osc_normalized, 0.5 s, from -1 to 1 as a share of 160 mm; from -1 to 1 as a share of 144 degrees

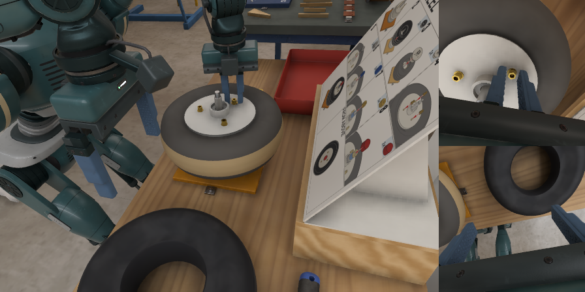R 457 -297 266, 1 -1 -100, 0 -100 1, 110. L 501 27 157, 0 0 -100, 97 23 0, 18. Base. Camera 685 -541 529, -29 70 -65, 95 30 -10

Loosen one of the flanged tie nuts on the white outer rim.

[0.000, 0.000, 0.000, 0.000, 0.000, 0.000, -1.00, 0.002, 0.003, -0.004, 0.000, 0.000, -0.318, 0.67, 0.000, 0.000, 0.000]
